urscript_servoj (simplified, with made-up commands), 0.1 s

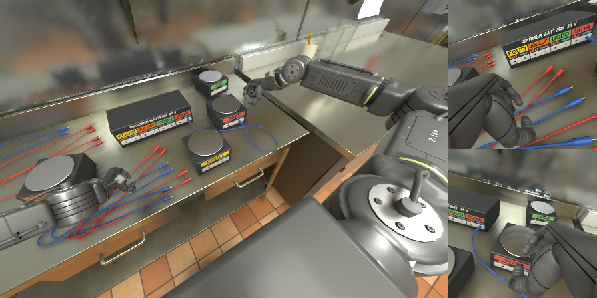R joints 86 85 -88 101 98 -42 29, 529 -381 186, 8 47 -88, 99 -13 1, 10, tips 15 23 90, 14 55 92, 5 36 62, -8 34 55, -18 33 50. L joints 90 49 -114 127 29 -56 119, 478 93 82, 7 -40 -91, -99 -15 -1, 10, tips 14 -22 90, 15 -54 91, 5 -37 61, -8 -33 55, -18 -33 49. Torso joints 790. Base. Head -30 51. Camera 119 -39 554, 54 -32 -78, -51 -86 0
right: servoj([1.5034, 1.4789, -1.5426, 1.7577, 1.7102, -0.7389, 0.5100])
right: rq_move(224)
right: set_thumb([0.015, 0.023, 0.090])
right: set_index([0.014, 0.055, 0.092])
right: set_middle([0.005, 0.036, 0.062])
right: set_ring([-0.008, 0.034, 0.055])
right: set_little([-0.018, 0.033, 0.050])
left: servoj([1.5767, 0.8574, -1.9899, 2.2131, 0.5051, -0.9818, 2.0706])
left: rq_move(222)
left: set_thumb([0.014, -0.022, 0.090])
left: set_index([0.015, -0.054, 0.091])
left: set_middle([0.005, -0.037, 0.061])
left: set_ring([-0.008, -0.033, 0.055])
left: set_little([-0.018, -0.033, 0.049])
set_torso([0.790])
set_base([0.000, 0.000, 0.0000])
set_head([-0.5303, 0.8941])

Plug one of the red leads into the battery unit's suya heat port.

right: servoj([1.5606, 1.4187, -1.5623, 1.8001, 1.4512, -0.7221, 0.9504])
right: rq_move(223)
right: set_middle([0.005, 0.037, 0.062])
left: servoj([1.5314, 0.5732, -1.9494, 2.1921, 0.5147, -1.1737, 2.1657])
left: rq_move(240)
left: set_thumb([0.015, -0.022, 0.091])
left: set_index([0.015, -0.055, 0.092])
left: set_middle([0.005, -0.037, 0.062])
left: set_ring([-0.008, -0.034, 0.055])
left: set_little([-0.018, -0.033, 0.050])
